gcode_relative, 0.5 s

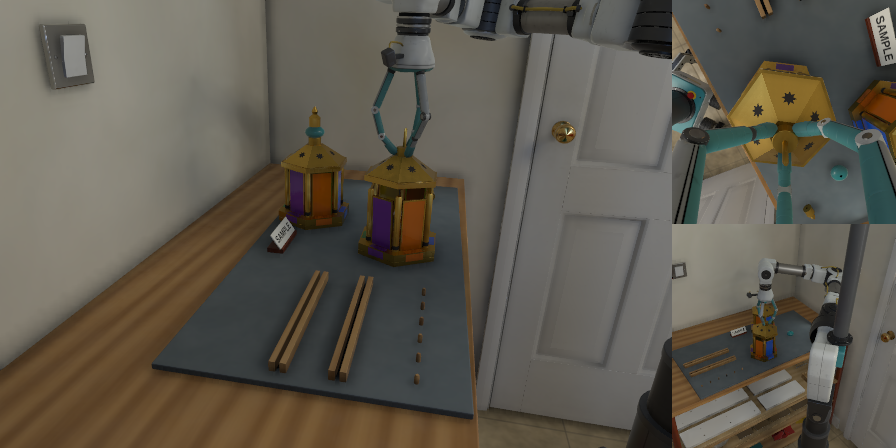R 381 -434 214, 0 -1 -100, -3 -100 1, 22, tips 0 -15 199, 14 9 199, -18 11 199. Base. Camera 915 326 441, -42 -82 -38, -89 45 2

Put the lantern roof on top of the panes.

G91 G1 X1.0 Y1.5 Z-2.3 A-0.1 B0.6 C0.1 S6.7
